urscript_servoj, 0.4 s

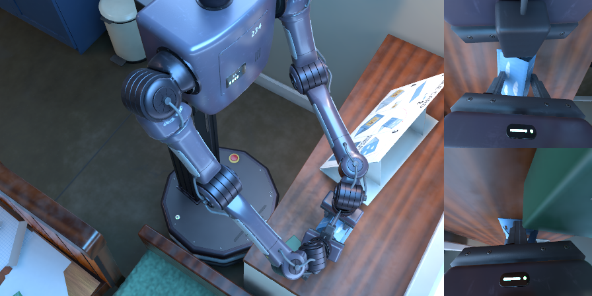R joints 29 -2 2 27 -56 -43 -59, 493 -12 17, -3 64 -76, -98 -18 -12, 0. L joints 21 -1 -30 61 -35 -77 -24, 479 31 47, 1 3 -100, -100 -6 -2, 55. Torso joints 881. Base. Camera 567 -520 1425, -33 33 -88, 75 66 -4
servoj([0.5114, -0.0372, 0.0359, 0.4794, -0.9778, -0.7538, -1.0326]) # right
rq_move(255) # right
servoj([0.3603, -0.0163, -0.5177, 1.0564, -0.6030, -1.3402, -0.4250]) # left
rq_move(126) # left
set_torso([0.881])
set_base([0.000, 0.000, 0.0000])

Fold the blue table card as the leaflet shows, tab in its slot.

servoj([0.5178, -0.0401, 0.0269, 0.4554, -0.9467, -0.7506, -1.0499]) # right
servoj([0.3926, -0.0249, -0.5344, 0.9710, -0.5824, -1.2984, -0.4424]) # left
rq_move(127) # left
set_torso([0.879])
